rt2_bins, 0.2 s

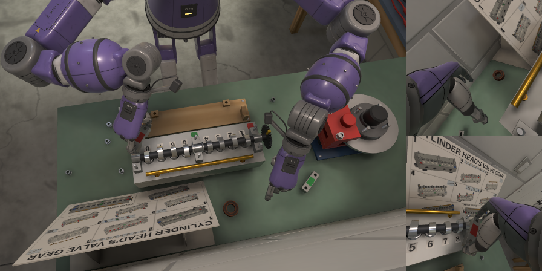R 443 -199 189, 0 -1 -100, 81 -59 1, 47, tips 15 5 125, 15 88 126, 6 45 63, -10 43 55. L 606 136 126, 1 0 -100, -90 43 0, 60, tips 15 4 124, 15 -98 125, 6 -43 74, -10 -40 66. Base. Camera 723 -98 868, -35 9 -93, 18 98 3

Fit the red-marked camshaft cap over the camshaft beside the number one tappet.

0 132 164 132 130 128 145 171 128 128 128 128 128 128 128 128 128 128 128 128 129 145 122 128 127 115 97 128 128 128 128 128 128 128 128 128 128 128 128 128 128 128
